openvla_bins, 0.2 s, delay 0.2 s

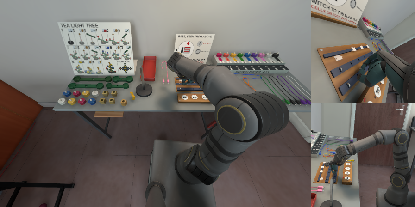R 186 -112 614, 4 54 84, 94 -31 16, 0, tips 15 32 90, 16 44 91, 5 38 53. Base. Camera 479, 0 -56 -83

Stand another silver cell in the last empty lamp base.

128 139 120 129 101 88 0 128 128 128 128 128 128 128 128 128 128 128 128
